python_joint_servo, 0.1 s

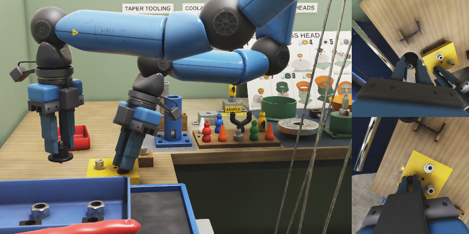R joints -19 0 99 4 -76 -11, 491 -53 74, 34 20 -92, 50 -87 0, 17. L joints -23 40 54 0 -94 155, 618 -7 138, 0 0 -100, -74 -68 0, 29. Torso joints 817. Base. Camera 576 906 438, -19 -94 -27, -98 20 0
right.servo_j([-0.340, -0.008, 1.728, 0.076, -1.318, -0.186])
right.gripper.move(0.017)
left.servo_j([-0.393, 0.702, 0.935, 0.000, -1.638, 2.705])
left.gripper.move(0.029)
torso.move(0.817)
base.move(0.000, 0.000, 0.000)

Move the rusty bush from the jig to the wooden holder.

right.servo_j([-0.427, -0.001, 1.725, -0.097, -1.327, 0.249])
right.gripper.move(0.000)
left.servo_j([-0.393, 0.702, 0.936, 0.000, -1.639, 2.705])
left.gripper.move(0.000)
